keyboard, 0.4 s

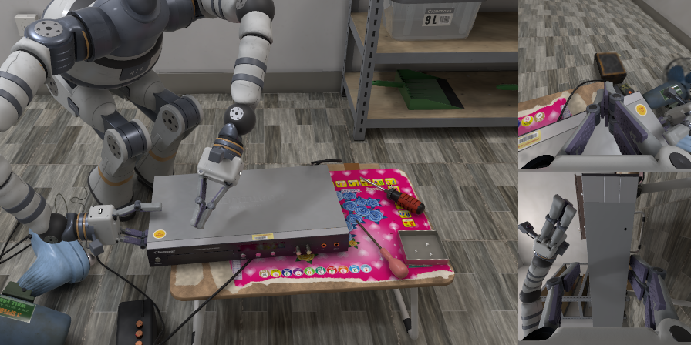R -232 821 893, 100 1 9, -1 100 0, 80. L -123 735 805, -35 62 -70, -93 -17 32, 0. Camera 1133, 0 61 80, 100 0 0

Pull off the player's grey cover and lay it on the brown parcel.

R> a31 r4 s28 j6 L> a1 s1
